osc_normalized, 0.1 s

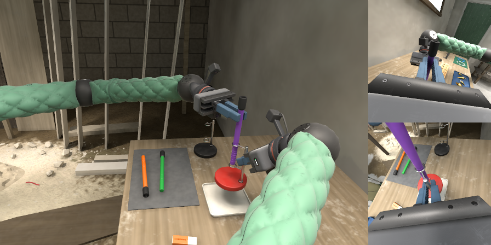R 948 45 168, -25 70 -67, 94 33 0, 8. L 929 75 289, 34 -94 -1, -94 -34 1, 13. Camera 663 -417 560, 22 85 -48, 97 -23 3

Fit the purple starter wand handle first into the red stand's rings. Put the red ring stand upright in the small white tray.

[0.000, 0.000, 0.000, 0.000, 0.000, 0.000, 1.00, 0.001, 0.003, -0.031, 0.000, 0.000, 0.000, 1.00]
